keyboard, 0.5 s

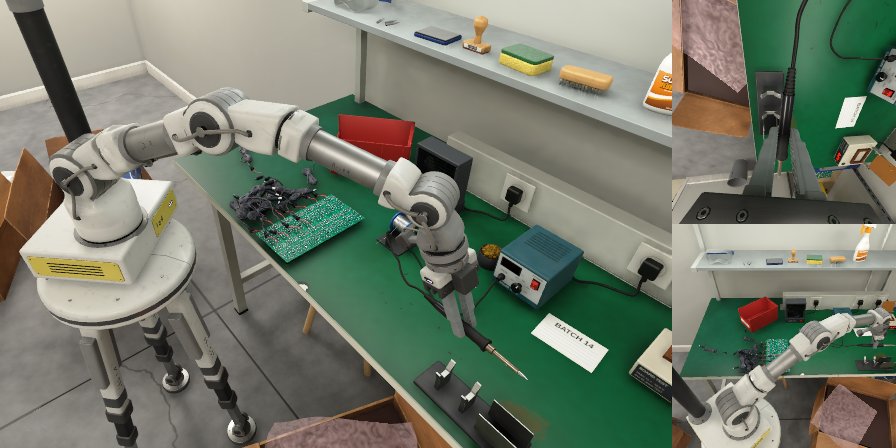R 205 618 472, 31 94 -14, 78 -17 60, 16. Camera 800, 0 65 76, 100 1 0

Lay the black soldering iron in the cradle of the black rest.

> d2 f4 s11 q1 x16
